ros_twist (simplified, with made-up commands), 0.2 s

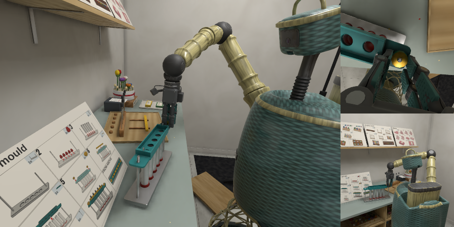R 500 57 172, 0 0 -100, 11 -99 0, 28. Base. Camera 282 745 474, 28 -89 -35, -94 -33 8

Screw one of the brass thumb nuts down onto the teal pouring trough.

twist: {linear: {x: 0.008, y: -0.028, z: 0.000}, angular: {x: -0.01, y: 0.00, z: 1.73}}
gripper: {position: 0.043}
cmd_vel: {linear: {x: 0.000, y: 0.000}, angular: {z: 0.00}}
